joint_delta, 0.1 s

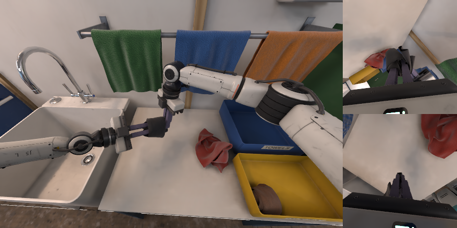R joints 85 7 -86 68 92 -86 118, 503 24 929, -8 13 -99, -85 -53 0, 5. L joints 73 65 -106 120 -79 -5 -65, 470 75 955, 50 -80 -32, 81 30 50, 13. Torso joints 385. Base. Head 0 45. Camera 151 0 1356, 71 0 -71, 0 -100 0

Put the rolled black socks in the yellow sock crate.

R498506501499499500493501 L501500499501501500499500 B500500500 E501500
